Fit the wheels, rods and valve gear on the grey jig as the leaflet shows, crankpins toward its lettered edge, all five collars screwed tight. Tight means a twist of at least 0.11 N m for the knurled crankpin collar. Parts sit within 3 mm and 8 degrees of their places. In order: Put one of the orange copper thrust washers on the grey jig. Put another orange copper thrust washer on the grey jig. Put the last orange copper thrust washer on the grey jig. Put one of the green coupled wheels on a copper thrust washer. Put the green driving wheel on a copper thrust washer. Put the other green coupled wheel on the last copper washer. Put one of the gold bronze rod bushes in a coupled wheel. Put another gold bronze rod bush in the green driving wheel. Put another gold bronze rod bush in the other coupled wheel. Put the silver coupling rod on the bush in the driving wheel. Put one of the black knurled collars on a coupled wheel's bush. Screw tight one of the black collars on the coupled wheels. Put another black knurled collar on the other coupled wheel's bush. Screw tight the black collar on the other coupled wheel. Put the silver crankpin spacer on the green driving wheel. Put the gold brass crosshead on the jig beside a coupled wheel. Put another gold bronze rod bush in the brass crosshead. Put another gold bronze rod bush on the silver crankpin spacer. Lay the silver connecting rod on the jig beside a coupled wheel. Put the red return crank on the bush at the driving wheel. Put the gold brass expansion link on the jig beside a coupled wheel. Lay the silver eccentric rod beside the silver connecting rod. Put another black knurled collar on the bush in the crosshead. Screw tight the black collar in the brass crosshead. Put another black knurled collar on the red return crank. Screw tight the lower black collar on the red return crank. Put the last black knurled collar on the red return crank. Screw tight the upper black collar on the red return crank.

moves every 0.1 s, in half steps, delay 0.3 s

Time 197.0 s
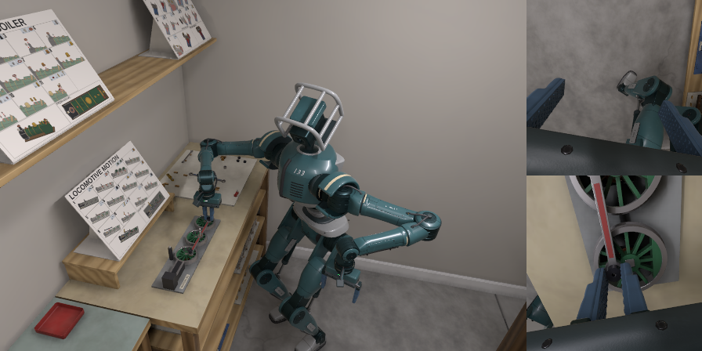C532 R445762575499600499407500536017e441716650 L574769479500600500416500554110e646706500

R500500500500610500500
R500500500502610501500e499498498
R500500500502612501500
R499500502500610500500
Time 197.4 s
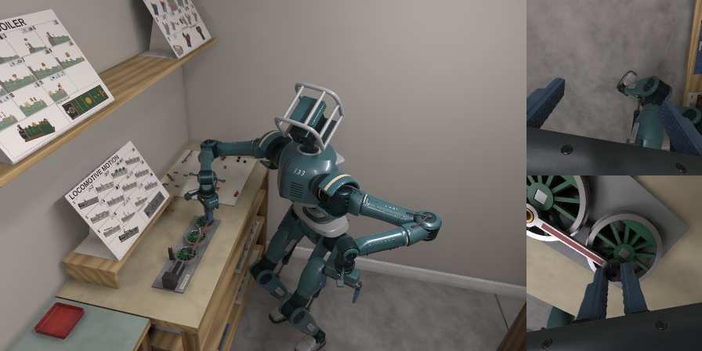C532 R445762575500600499460501592017e441717650 L574769479500600500416500554110e646706500

R499500502500612500500
R499500502500612500500
R500500500502612501500
R500500500500612500500
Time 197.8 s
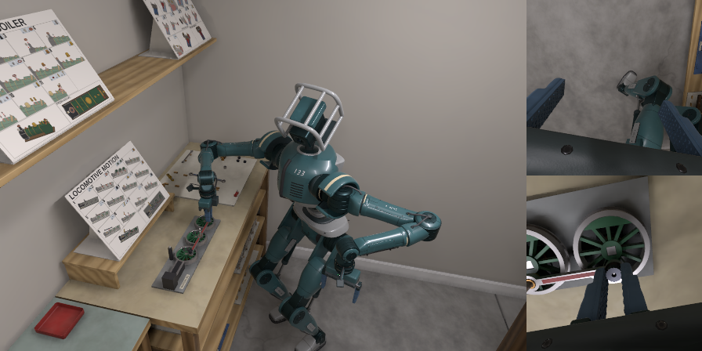C532 R445762575500600499538501593017e441717650 L574769479500600500416500554110e646706500

R500500500500610500500
R500500500500612500500
R500500500500610500500
R502500501500610500500
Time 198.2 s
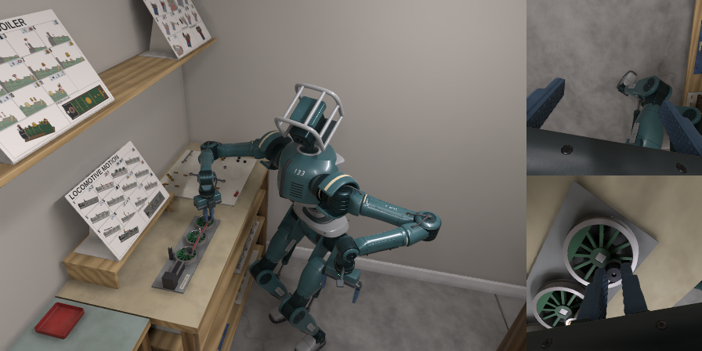C532 R445762575499600499589501546017e442719649 L574769479500600500416500554110e646706500

R502500501500610500500e500500500
R502498501500612500500
R502498501500612500500
R502498501500612500500
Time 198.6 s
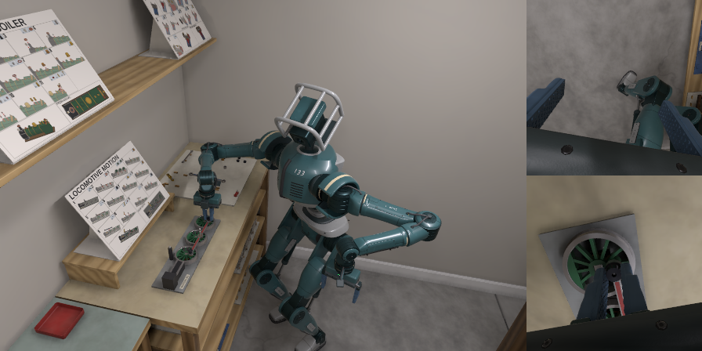C532 R445762575499600499591501460017e442720649 L574769479500600500416500554110e646706500

R502498501500606500500
R502498501500588500500
R502498501500568500500
R502498499500558500500
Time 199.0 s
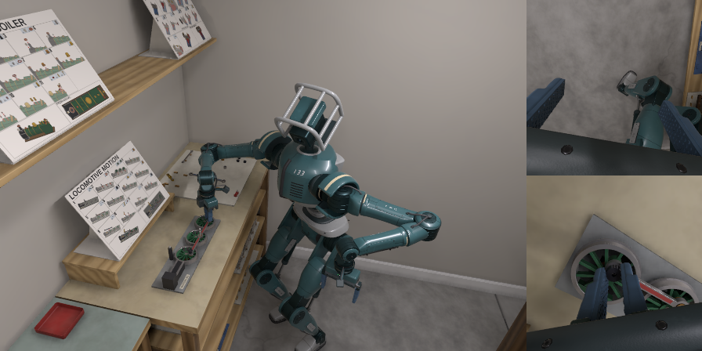C532 R445762575499600500535500406017e442721649 L573769479500600500416500554110e646706500

R502498499500556500500
R502498499500556500500
R502498501500556500500
R502498501500556500500
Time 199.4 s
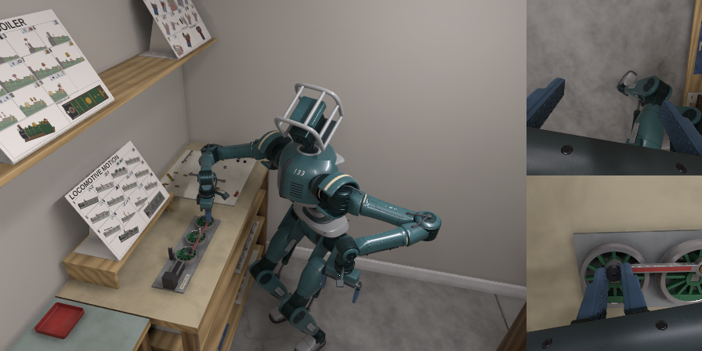C532 R445762575499600500491500400017e442722649 L573769479500600500416500554110e646706500

R502498501500552500500
R502498501501534498500
hold
hold
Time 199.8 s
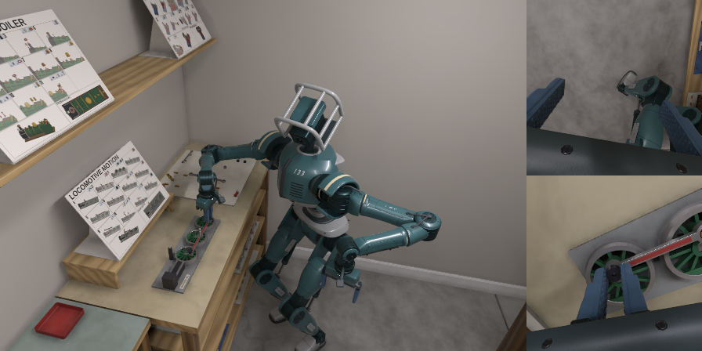C532 R445762575499600500449499414017e442723649 L573769479500600500416500554110e646706500

R502498501500500500515
R502498501500500500507
hold
hold
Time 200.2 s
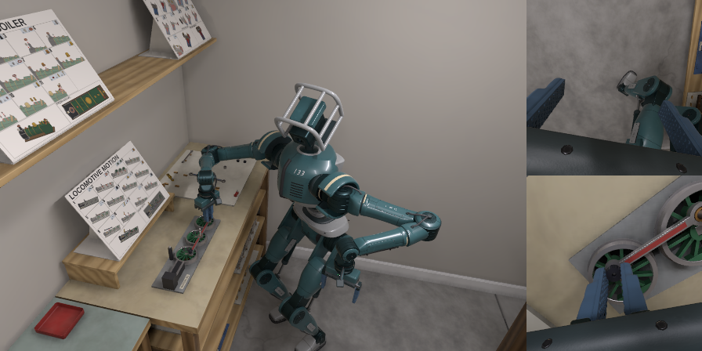C532 R445762575499600500440499420018e443724649 L573769479500600500416500554110e646706500

hold
hold
R501488498e496484501
R500478506e495470511
R504474540500498500500e503466542
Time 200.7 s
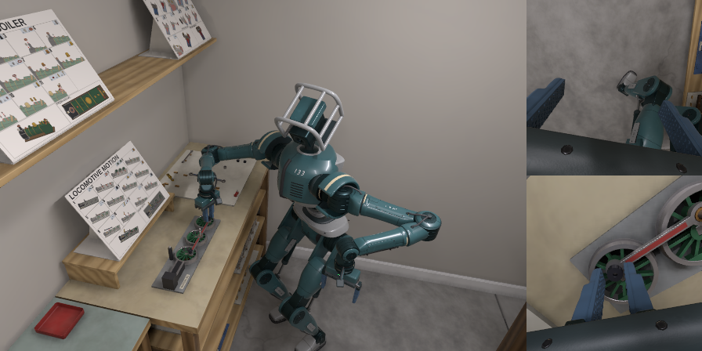C532 R445762575499600500440499420024e443724649 L574769479500600500416500554110e646706500

R507480581500496500505e519474584
R509488614500494500500e537476616
R511496627500492500500
R514498634501488498500
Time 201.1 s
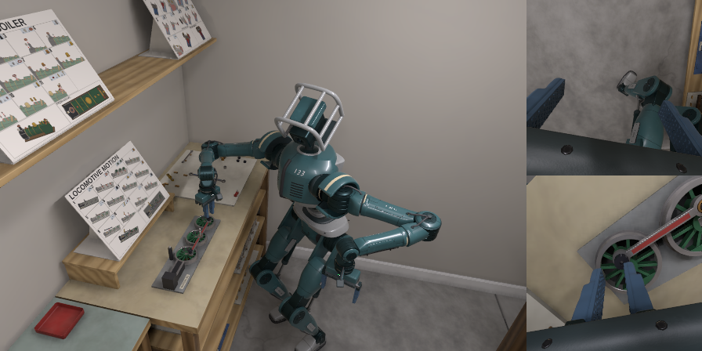C532 R446757583499600499441499419026e443718657 L574769479500600500416500554110e646706500

R514498634501486498500
R511500636501486498500
R511500637500486500500
R511498636502484501500
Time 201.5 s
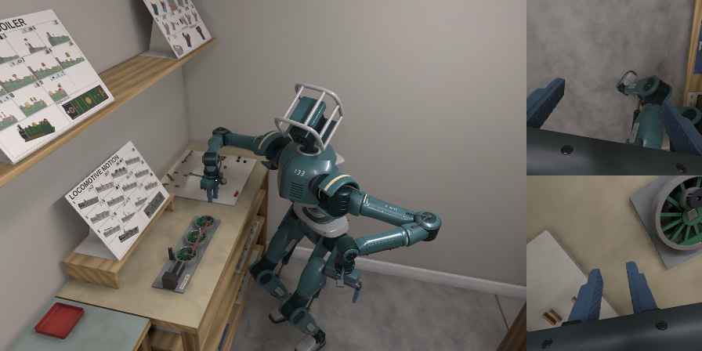C532 R448757611499600499448499415029e458711685 L574769479500600500416500554110e646706500

R514498634502484501500
R514500634501484498500e643446553
R511500636500484500500
R511500637500484500500
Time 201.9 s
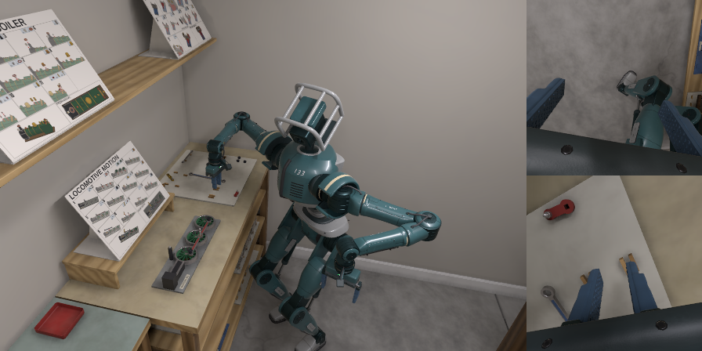C532 R450757635499600499456499410029e478702702 L574769479500600500416500554110e646706500

R513500636502484501500e611472505
R511500627502486501500e591484500
R511500623502488501500e573494497
R510502610502490501500
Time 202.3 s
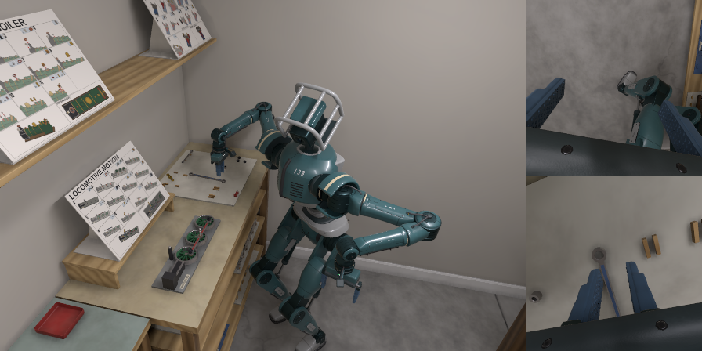C532 R452757664499600499466499406029e507691710 L574769479500600500416500554110e646706500

R510504596500492500500
R508510579
R506518562502496499500
R503524536
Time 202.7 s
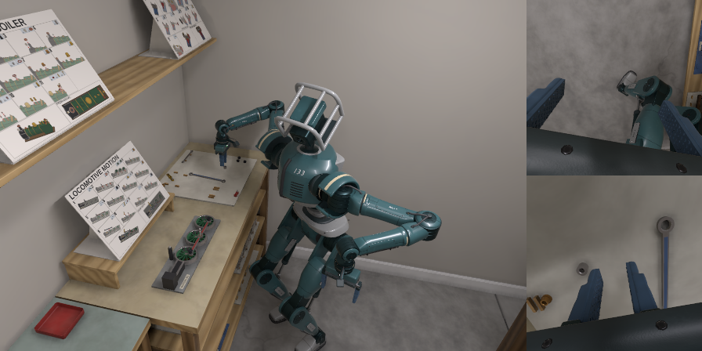C532 R453757690499600499475499403029e525689710 L574769479500600500416500554110e646706500

R502526517
R499518504
R500510500
hold
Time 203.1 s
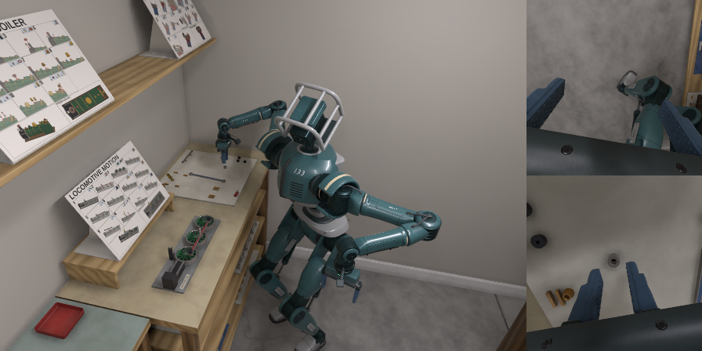C532 R454762699499600500476500403029e526689710 L574769479500600500416500554110e646706500

hold
hold
R498520499e501510502
R498538499498500501500e491518504
R499540498
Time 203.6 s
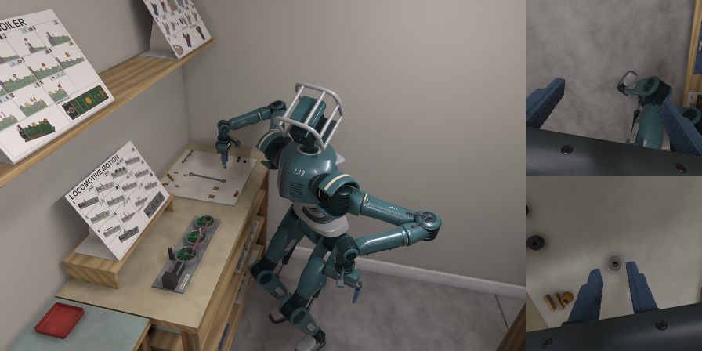C532 R454763699499600500476500403029e526689710 L574769479500600500416500554110e646706500

R498530499
R500516500
hold
hold
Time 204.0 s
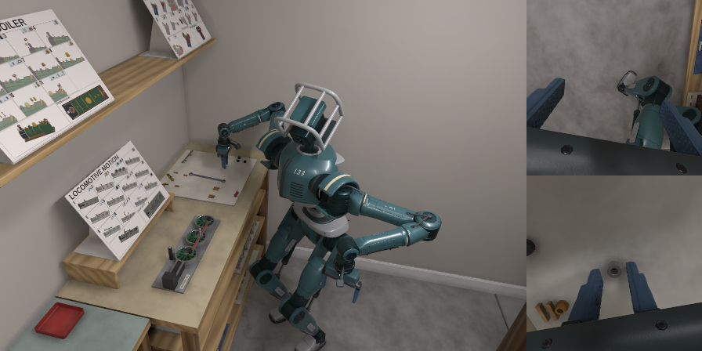C532 R454770699499600499476499403029e524691711 L574769479500600500416500554110e646706500

R500500500500500500478
hold
hold
hold
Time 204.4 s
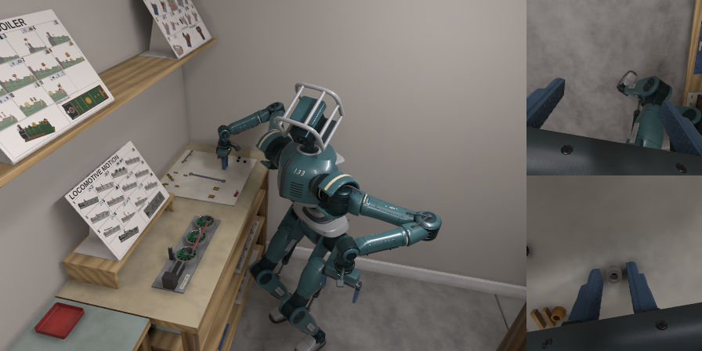C532 R454771699498600499476499403027e524691711 L574769479500600500416500554110e646706500

hold
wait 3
R500494500
R500484500
R499456496500494500500
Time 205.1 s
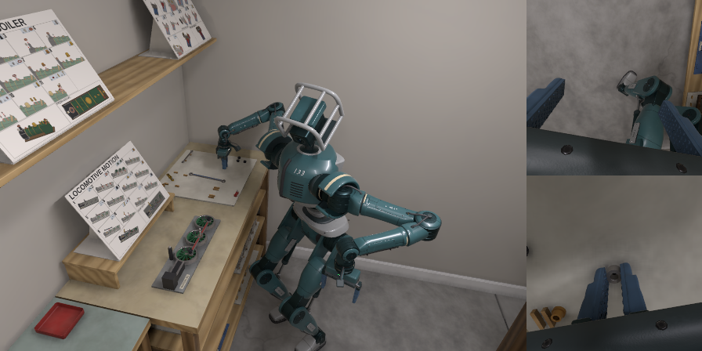C532 R454771699499600499476499403016e524691711 L574769479500600500416500554110e646706500

R499428489500486500500e514490495
R496406470500474500500e509492496
R492400446500464500500
R488424414501454498500
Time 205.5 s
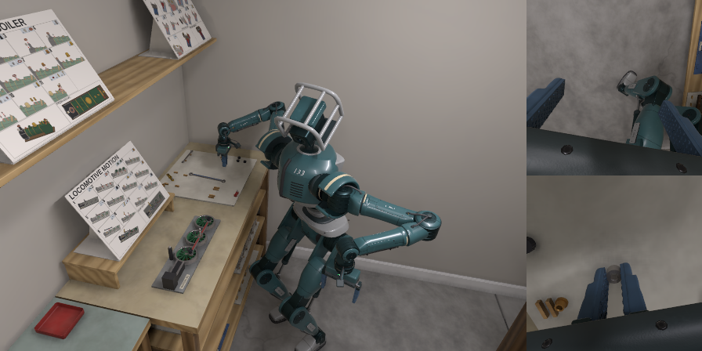C532 R453763698498600499481499402016e526690710 L574769479500600500416500554110e646706500

R487454387499448498500
R485482372499442498500
R485496370498438499500e414522506
R485502370498434499500
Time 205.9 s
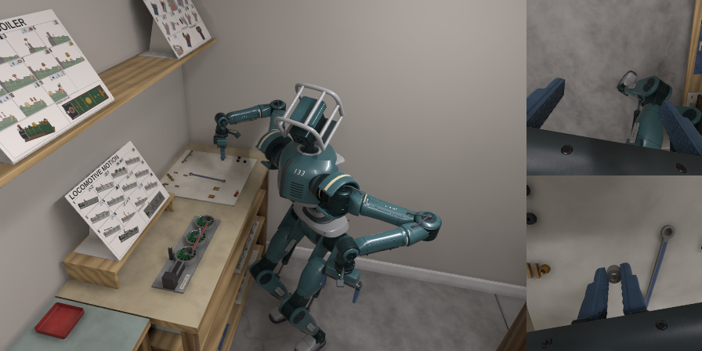C532 R452747685499600500507500400016e525688710 L574769479500600500416500554110e646706500

R485500372498430499500
R486500376498430499500
R486502380498432499500
R486502382500430500500
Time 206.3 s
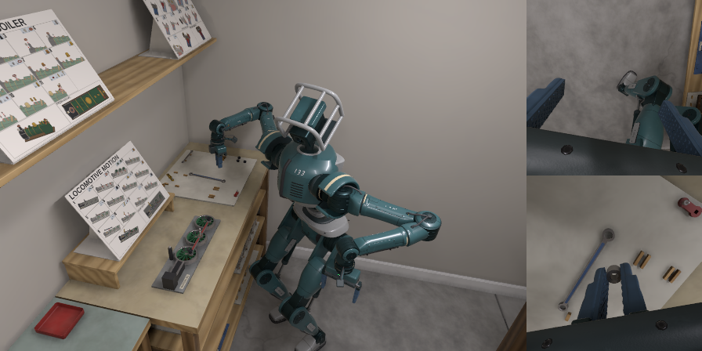C532 R450746658500600499550500414016e507691711 L574769479500600500416500554110e646706500

R486500382500430500500
R485500384498432501500
R486500380498432501500
R486500382500432500500e396544393
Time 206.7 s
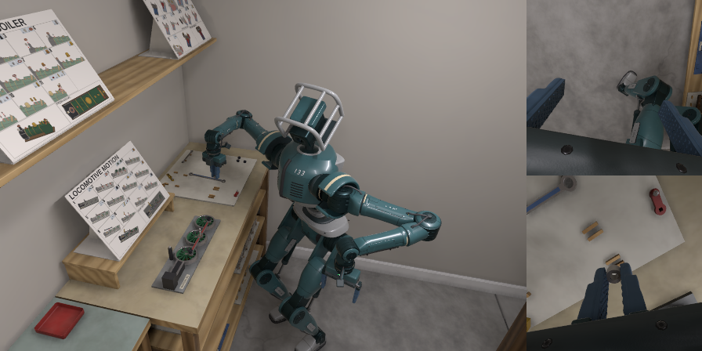C532 R447746630500600500589500454016e474703699 L573769479500600500416500554110e646706500

R485500378500432500500
R487500372498432499500e422518375
R487502372498434499500e436490382
R485502370498436501500e449474383
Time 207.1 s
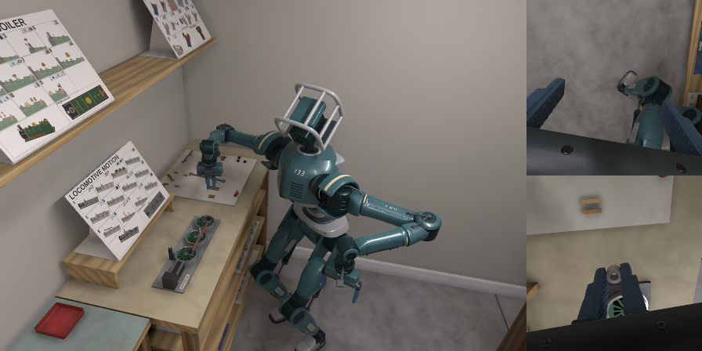C532 R445746608500600500600500497016e456711683 L574769479500600500416500554110e646706500

R485502372499440502500e460470380
R486500376498448501500e473478385
R486500389498458501500
R489502402498468501500
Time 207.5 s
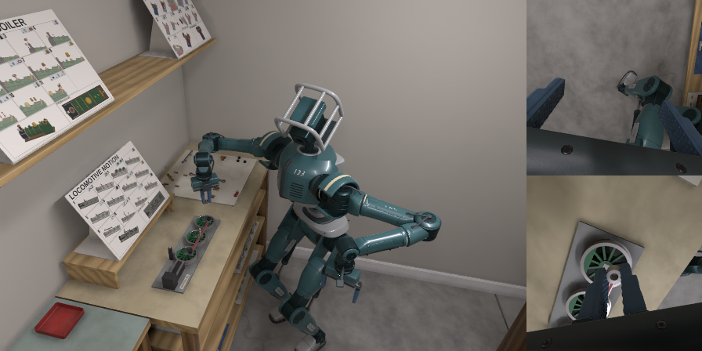C532 R442746578501600500588499547016e441709651 L574769479500600500416500554110e646706500

R491506419498476499500
R491508433498484499500
R491512448498488499500
R496516468
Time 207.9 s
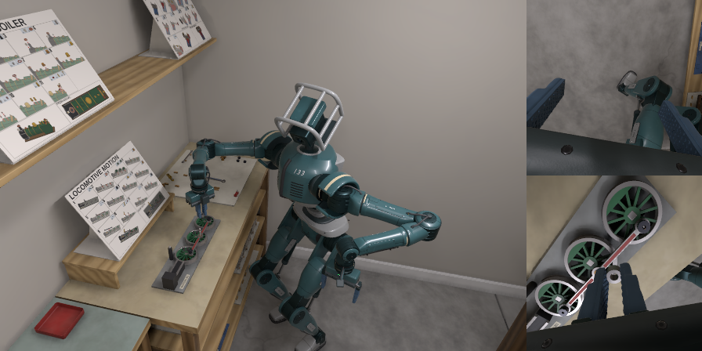C532 R440746557500600500573500568016e439708630 L574769479500600500416500554110e646706500

R499518487499498502500
R498514499
R499508502500500500500
hold
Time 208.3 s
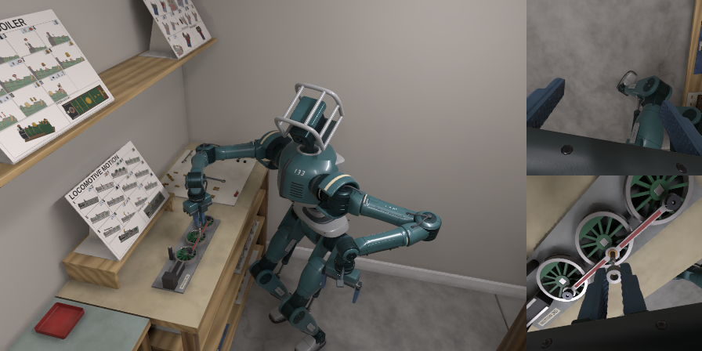C532 R440749550501600499569500572016e440708624 L574769479500600500416500554110e646706500

R500500500
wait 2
R500502500
R498506499
R498508499
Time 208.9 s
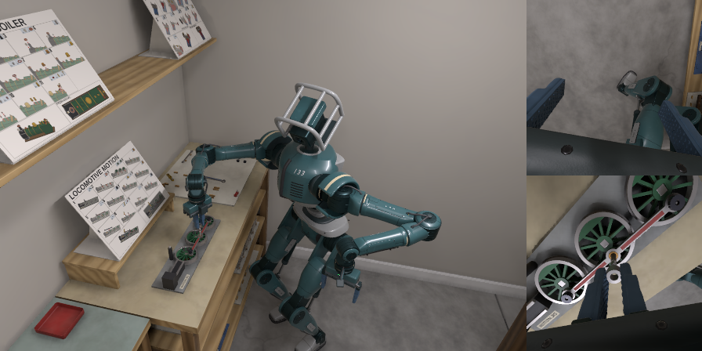C532 R439750550500600500569500572016e440709624 L574769479500600500416500554110e646706500

R498510499
R500512500
R500512500
R500510500
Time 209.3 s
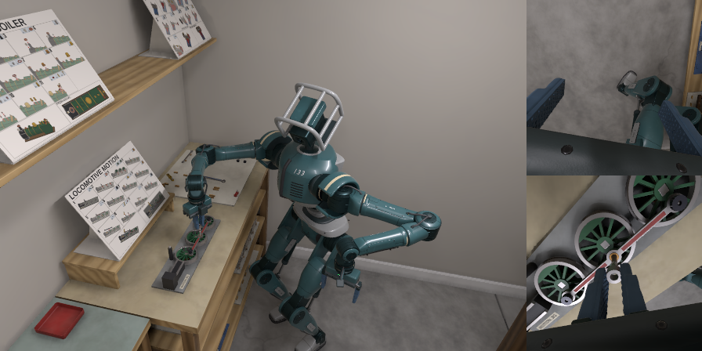C532 R439751550500600500569500572016e440709624 L574769479500600500416500554110e646706500

R500510500
R500512500
R500512500
R500514500
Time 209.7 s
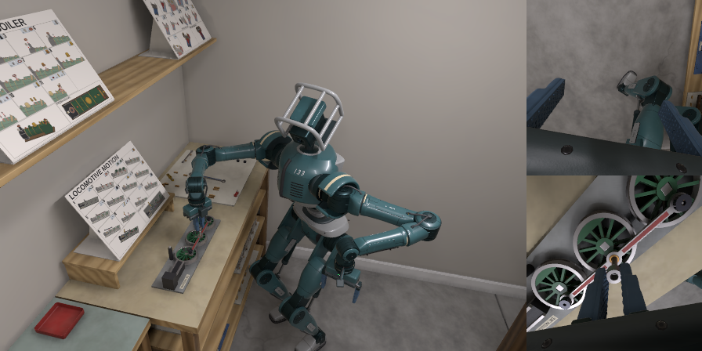C532 R439754550500600500569500572016e440711624 L574769479500600500416500554110e646706500

R500512500
R500510500
R500512500
R500516500
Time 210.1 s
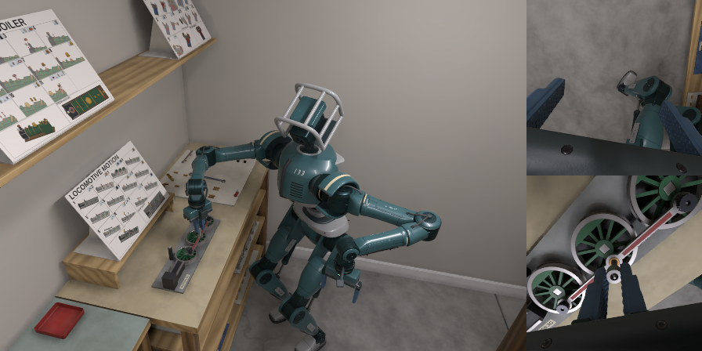C532 R439756550500600500569500572016e440712624 L574769479500600500416500554110e646706500

R500520500
R500520500
R500510500
R500510500
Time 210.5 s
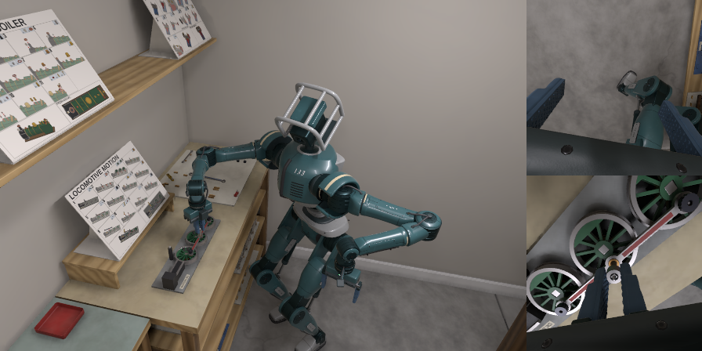C532 R439759550500600500569500572016e440713624 L574769479500600500416500554110e646706500

R500510500
R500510500
R500510500
R500510500
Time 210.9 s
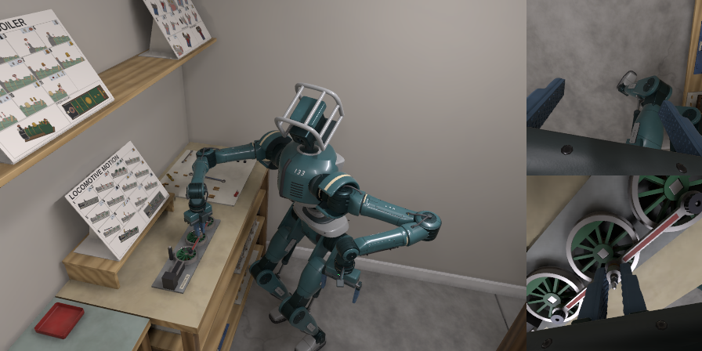C532 R439761550500600500569500572016e440714624 L574769479500600500416500554110e646706500

hold
hold
R500500500
hold
hold
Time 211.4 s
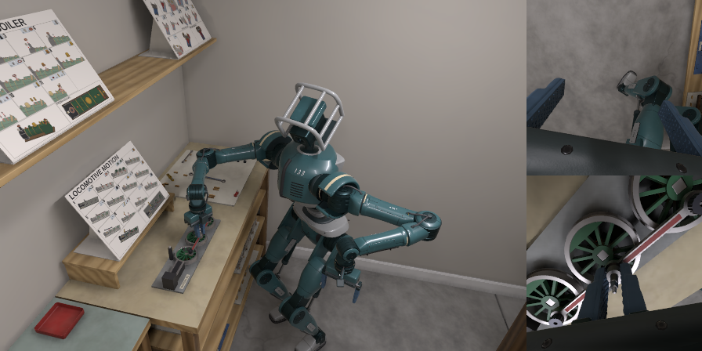C532 R439762550500600500569500572016e440715624 L574769479500600500416500554110e646706500

hold
R500500500500500500514
R500500500500500500508
hold
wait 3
